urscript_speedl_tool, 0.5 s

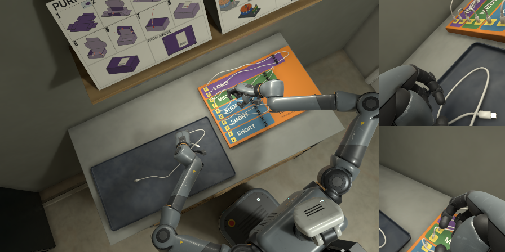R 141 1329 514, -38 87 -33, -65 0 76, 13, tips 17 26 107, 26 67 109, 6 44 75, -13 40 67. L -93 1466 356, 1 100 0, 18 0 -98, 7, tips 17 -30 107, 25 -63 109, 6 -44 75, -13 -40 66. Base. Camera 1508, -5 96 29, 100 5 0

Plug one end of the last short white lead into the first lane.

speedl(in_tool([0.000, 0.000, 0.000, 0.00, 0.00, 0.00]), a=5) # right
rq_move(220) # right
set_thumb([0.000, 0.000, 0.000]) # right
set_index([0.000, 0.000, 0.000]) # right
set_middle([0.000, 0.000, 0.000]) # right
set_ring([0.000, 0.000, 0.000]) # right
speedl(in_tool([0.008, -0.001, 0.025, 0.00, 0.00, 0.00]), a=5) # left
rq_move(238) # left
set_thumb([0.000, 0.000, 0.000]) # left
set_index([0.000, 0.000, 0.000]) # left
set_middle([0.000, 0.000, 0.000]) # left
set_ring([0.000, 0.000, 0.000]) # left
set_base([0.000, 0.000, 0.000])
